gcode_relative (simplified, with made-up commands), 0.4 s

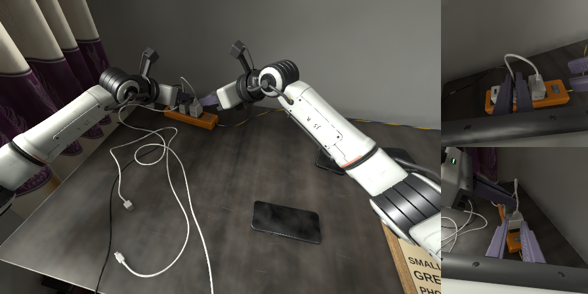R 682 92 114, 54 64 -54, 76 -65 0, 24. L 741 178 88, 79 -30 -53, -36 -93 -1, 6. Base. Head 5 44. Camera 152 7 436, 72 6 -69, 9 -100 0

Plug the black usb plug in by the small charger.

T2 G91 G1 X-4.2 Y-2.4 Z-0.5 A-0.3 B0.1 C-0.2 S0.3
